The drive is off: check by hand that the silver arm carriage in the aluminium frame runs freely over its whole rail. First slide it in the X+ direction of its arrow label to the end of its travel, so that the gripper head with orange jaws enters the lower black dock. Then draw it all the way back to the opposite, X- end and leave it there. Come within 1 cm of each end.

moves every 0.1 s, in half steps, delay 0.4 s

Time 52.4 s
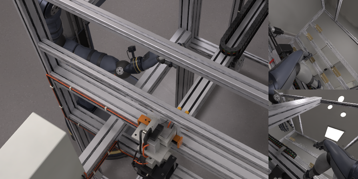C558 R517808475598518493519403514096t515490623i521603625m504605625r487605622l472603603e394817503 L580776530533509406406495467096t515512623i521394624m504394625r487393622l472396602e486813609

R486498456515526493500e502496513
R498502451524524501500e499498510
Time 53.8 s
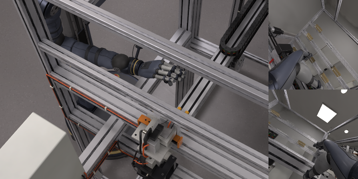C558 R518810450581548465541412475096t515490623i521603625m504605625r487605622l472603603e396817503 L579776529533509406406495467096t515512623i521394624m504394625r487393622l472396602e486813609

hold
hold
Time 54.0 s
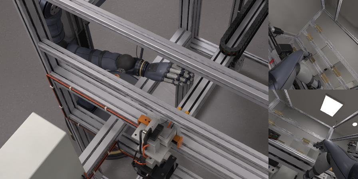C558 R524811450580556478549419468096t515490623i521603625m504605625r487605622l472603603e399819492 L580776529533509406406495467096t515512623i521394624m504394625r487393622l472396602e486813609

hold
R501502496
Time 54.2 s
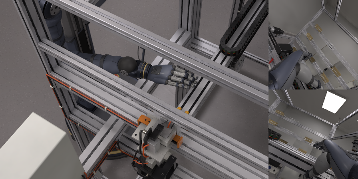C558 R525812448579558482551420467096t515490623i521603625m504605625r487605622l472603603e400820488 L580776529533509406406495467096t515512623i521394624m504394625r487393622l472396602e486813609

hold
R499500499
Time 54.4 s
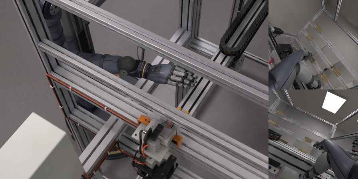C558 R525811449579558481551420468096t515490623i521603625m504605625r487605622l472603603e400820488 L579776529533509406406495467096t515512623i521394624m504394625r487393622l472396602e486813609

hold
hold
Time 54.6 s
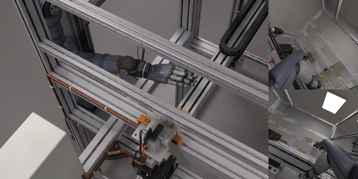C558 R525811449579558481551420468096t515490623i521603625m504605625r487605622l472603603e400820488 L579776529533509406406495467096t515512623i521394624m504394625r487393622l472396602e486813609

hold
R514512491506502511500
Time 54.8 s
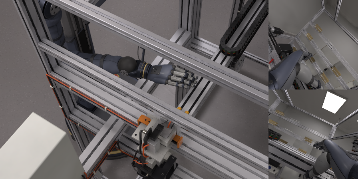C558 R525812449579558481551420468096t515490623i521603625m504605625r487605622l472603603e400820488 L579776529533509406406495467096t515512623i521394624m504394625r487393622l472396602e486813609

R527526484510504518500
R538536478509502514500
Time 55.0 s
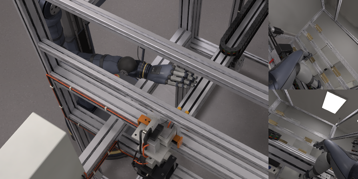C558 R525812449579558481551420468096t515490623i521603625m504605625r487605622l472603603e399820488 L579776529533509406406495467096t515512623i521394624m504394625r487393622l472396602e486813609

R541544475
R538542475
